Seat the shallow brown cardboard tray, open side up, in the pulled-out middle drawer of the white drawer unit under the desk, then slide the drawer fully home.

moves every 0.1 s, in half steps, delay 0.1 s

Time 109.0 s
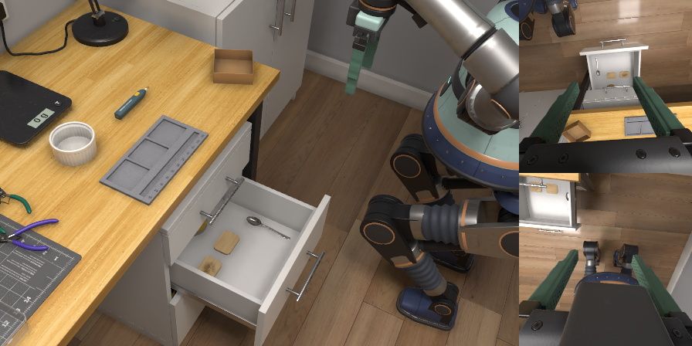C548 R562655545500600500545500589080e625622567 L553659458501600500455500411080e603627415

hold
L496516500510492505500
L486540503525480510494
L482554504533472511500
L480556506535470511500
L483552508535472509500e512582451
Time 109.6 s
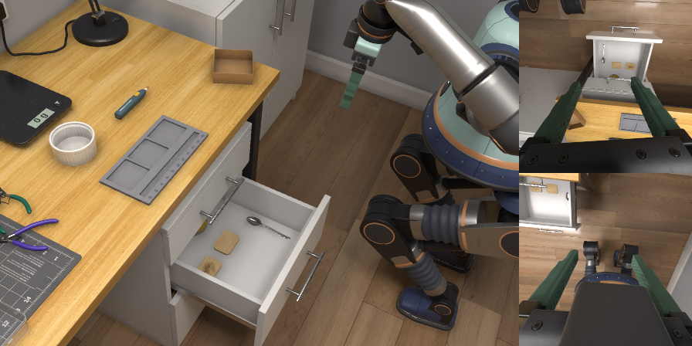C548 R562655545500600500545500589080e625622567 L550668459493598518469515406074e604637407

L481552508535472507495e523574460
L477558512535470505500e531562469
L472568519538466501500e546538478
L466574525540462495496
L459574540537458487500
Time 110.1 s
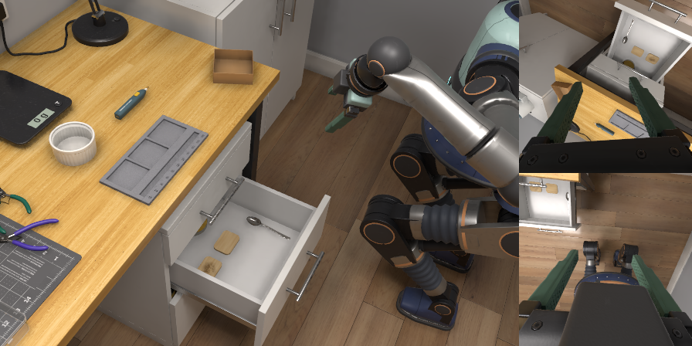C548 R562655545500600500545500589080e625622567 L543685463479586547496547412065e611655396

L451572557530456481496
L446560573522456474500
L450542577513460471496
L463522561506470475500
L476506542500478482500
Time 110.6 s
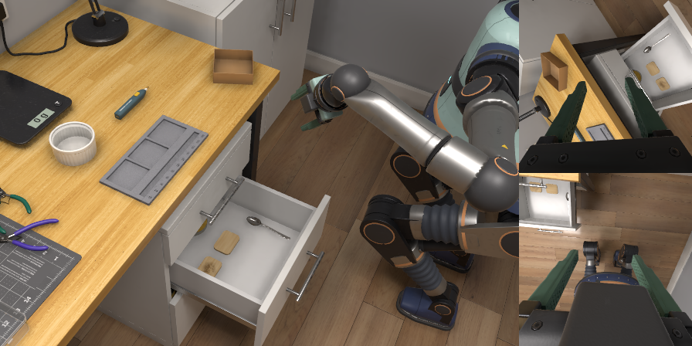C548 R562655545499600501545500589080e625622567 L530701481477580555542559431057e595663399

L481502534499482484500
L481504532499482484500e408628552
L479502532496480482496
L474498546494474478500
L469498561490468473500
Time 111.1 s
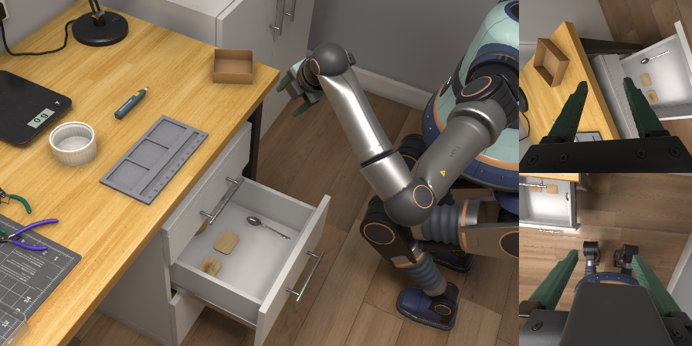C548 R562655545499600501545500589080e625622567 L525701492482586548564548440053e570690415

L468496569485464469496
L465494579483458465500e422472621
L460492590481452466495e436440618
L456490594481448468500e452426617
Re500500502 L458492590484448473500e470422611
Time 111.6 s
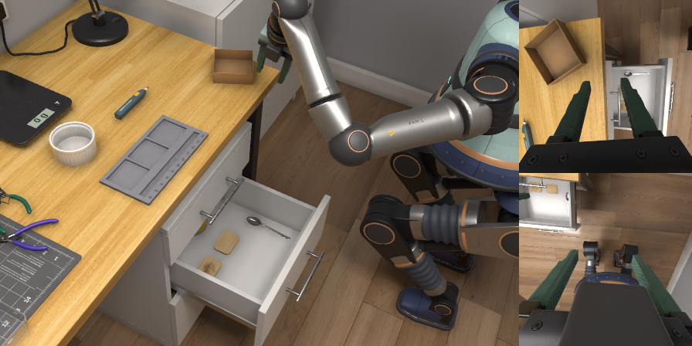C548 R562655545499600501545500589080e625622567 L514699515496596527594513468044e551680449

L461496582490452481500e484432596
L464500571497458486496e495458583
L474510550501470492500e499484556
L485516533502480496500
L493512515502490500500
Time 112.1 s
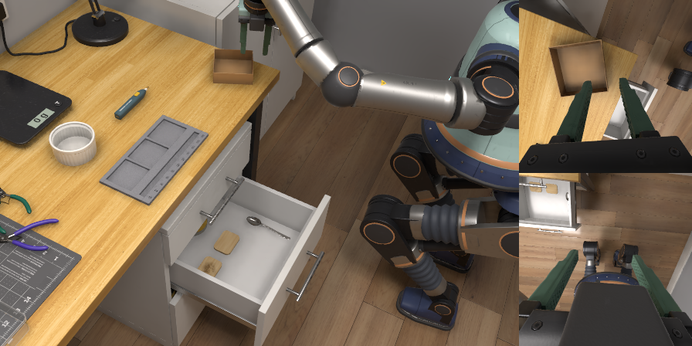C548 R562655545500600501545500589080e625623567 L507700530500598520600500500040e549670467

L497506506
hold
hold
L502520504502500500496
L505540508502500500491
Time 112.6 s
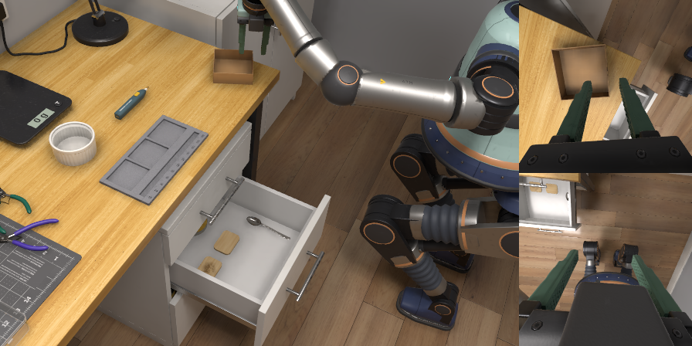C548 R562655545500600500545500589080e625623567 L506701532499598521600500502040e549670469

L503554510
L503556512
L503546512
L501532508
L500518504
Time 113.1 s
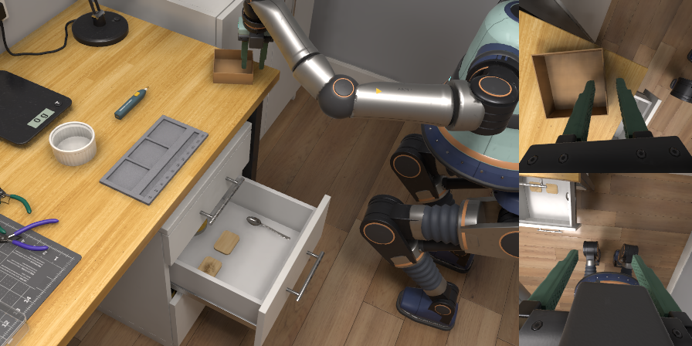C548 R562655545500600500545500589080e625623567 L507715535499598521600500502031e548678467

L500506502500500500497
L500500500
L500500500500500500472
hold
hold
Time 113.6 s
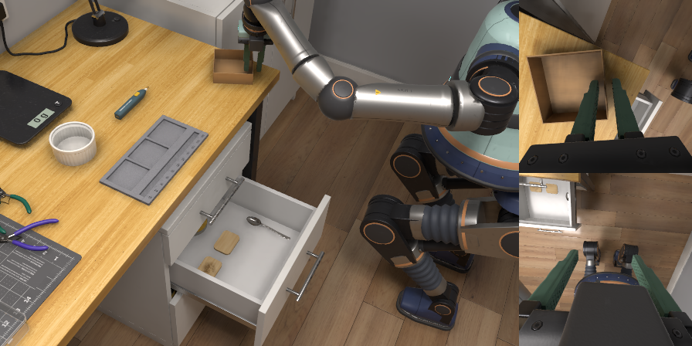C548 R562655545500600500545500589080e625623567 L507716535499598521600500502010e548679467

hold
hold
hold
L500496500
L500476498
L501454494
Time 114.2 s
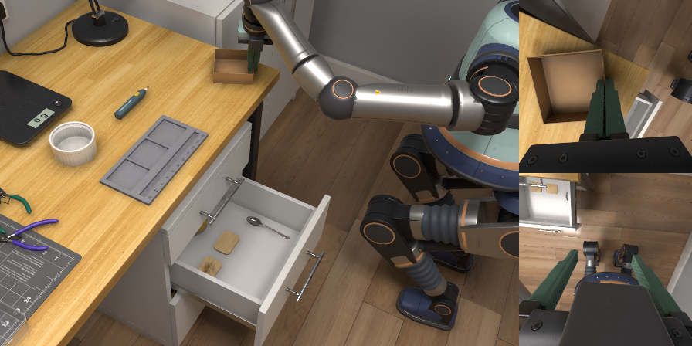C548 R562655545500600500545500589080e625623567 L507715535500598521600500502001e548678467

L508448477
L515454463
L514472457
L513492465
L508502481
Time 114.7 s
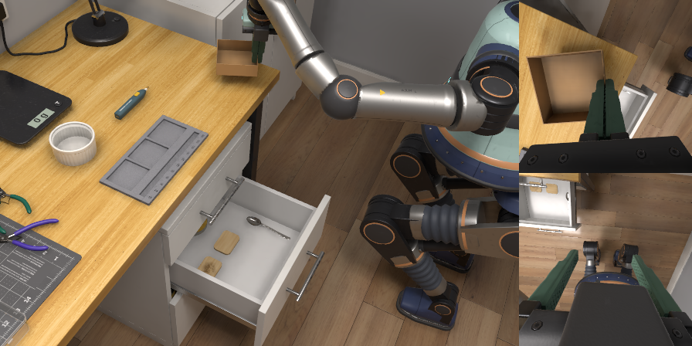C548 R562655545500600500545500589080e625623567 L509705528499598522600500502001e549674462

L503500494
hold
hold
L504502482500486500500
L511502461500472500500
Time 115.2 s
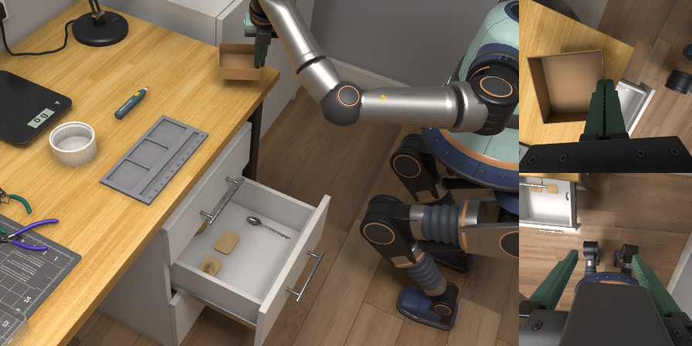C548 R562655545500600500545500589080e625623567 L511705524498598521600500507001e549675457

L514502451500466500500
L514502451500464498500
L514504449500464498500
L516504448500464500500
L516502448500464500500
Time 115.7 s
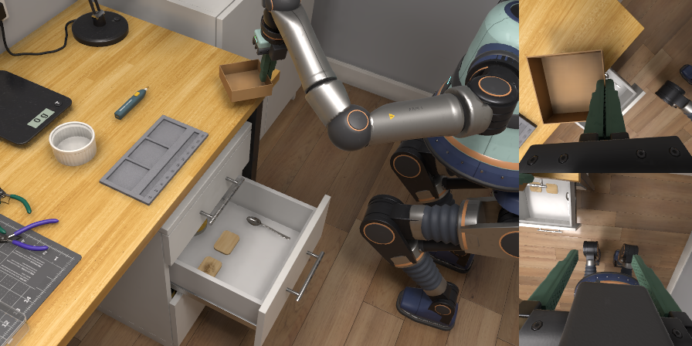C548 R562655545500600500545500589080e625623567 L514706511492598520593500536001e551677445

L514502449500464500500
L514504449500464498500
L516506448500464498500
L516510448500464500500
L514512449500464500500
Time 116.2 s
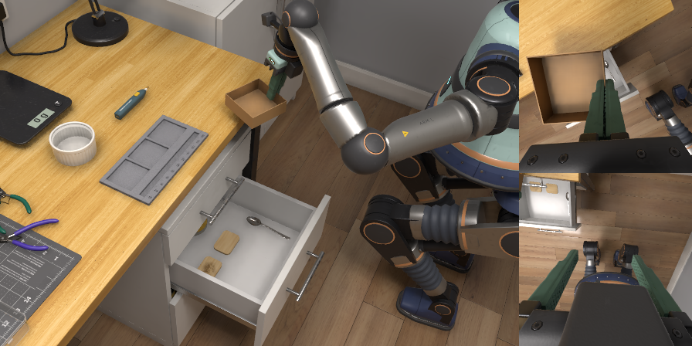C548 R562655545500600500545500589080e625623567 L518707497486598516575500566001e557679432

L514518451500464500500
L514524453502464500500
L512528457500466498500
L510536459500472498500
L510558459500484500500
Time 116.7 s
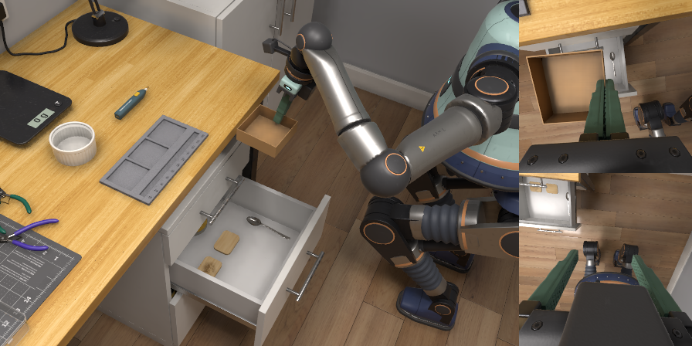C548 R562655545500600500545500589080e625623567 L522714483481598511547500588001e566680418

L509578461
L506592473
L501600486
L498604496
L496604500
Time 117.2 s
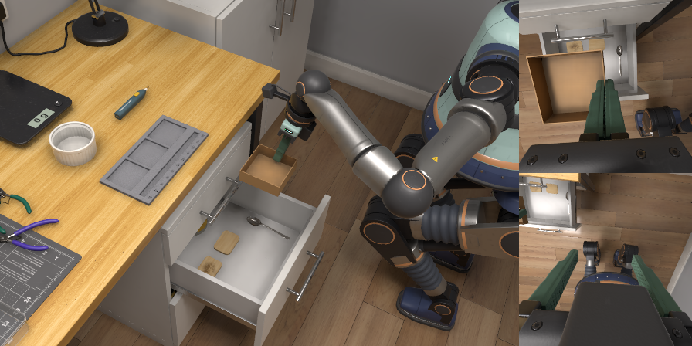C548 R562655545500600500545500589080e625623567 L523740477481598510546500589001e574683410

L496606502
L496604500
L498604502
L496604500
L496598500
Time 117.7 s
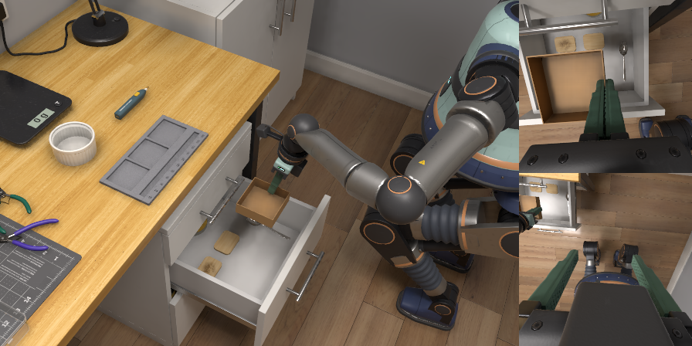C548 R562655545499600500545500589080e625623567 L523769477481598510546499589001e572691413

L498588500e490526519
L498568502
L498550502
L500528500
hold
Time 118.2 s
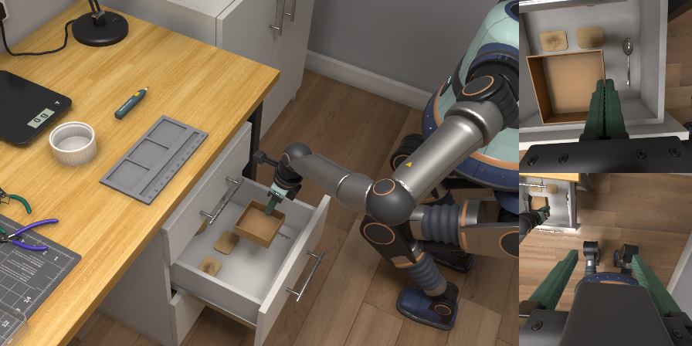C548 R562655545499600500545500589080e625622567 L522786477481598510546499589001e571697417

hold
hold
L502522500498500500500
L502546502
L504570502498500500500
L504584502
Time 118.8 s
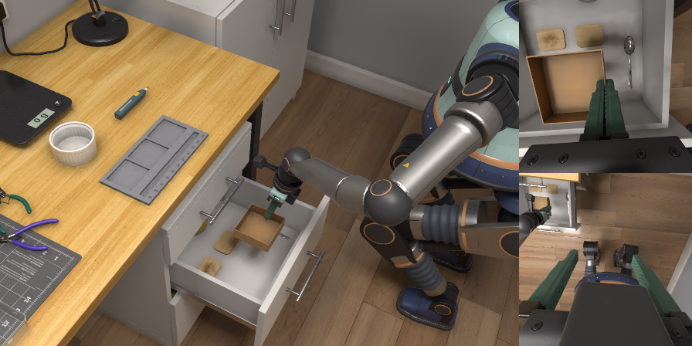C548 R562655545500600500545500589080e625622567 L522792478481598510546500589001e570701420

L506592501498500500500
L504590502
L500580500
L500566500
L500550500
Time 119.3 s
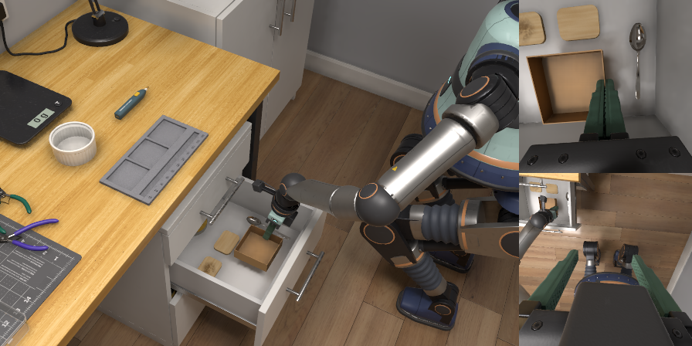C548 R562655545499600500545500589080e625622567 L523814478481598509546501589001e570712428

L500536500
L500522500
L500514500
hold
hold
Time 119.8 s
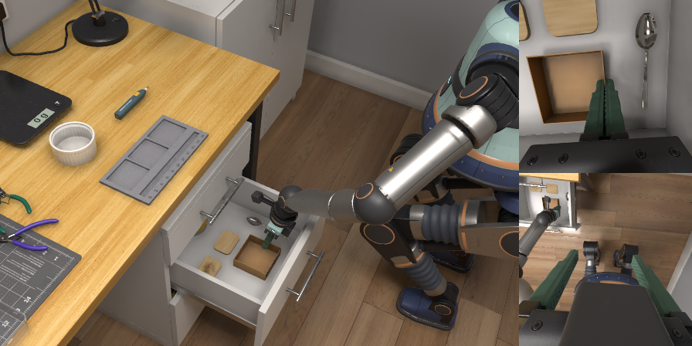C548 R563655545499600500545500589080e625622567 L523823478481598509546501589001e570717433

L500500500
hold
hold
hold
L500500500500500500522
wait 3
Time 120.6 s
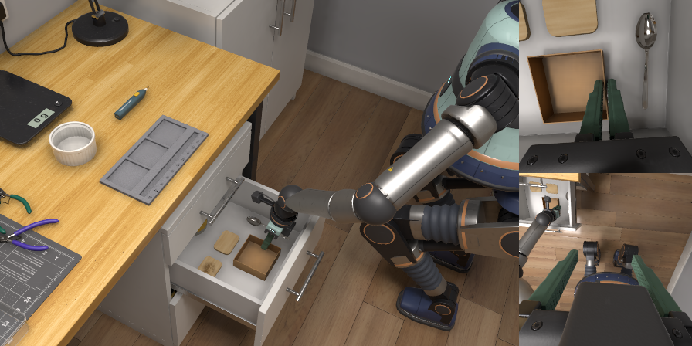C548 R562655545500600500545500589080e625622567 L523823478481598509546501589011e570717432

hold
hold
hold
L500482500
L500456500
L502430498500500500497
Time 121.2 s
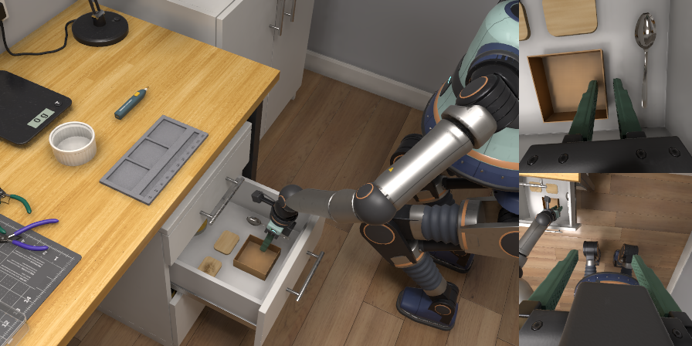C548 R562655545500600500545500589080e625622567 L524822478481598508546501589022e570716432

L506410497
L510402497500500500496
L514400495500500500492
L525406488
L538412481502498498497
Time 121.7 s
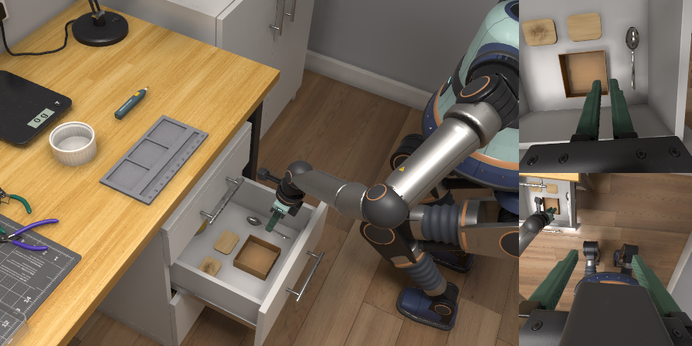C548 R562655545500600500545500589080e625622567 L526798477480598508546502589011e571703420

L560432471
L577456463500500498500
L589480456
L590496454500500498493
L587516456
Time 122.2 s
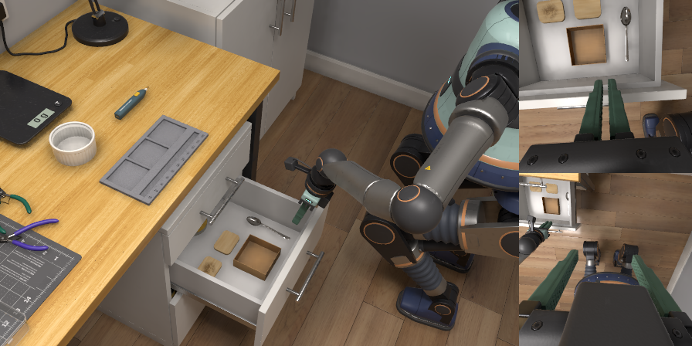C548 R562655545500600500545500589080e625622567 L543782468480598509545501589007e580688406

L577536461
L546560478
L510578495
L481564510
L460530522
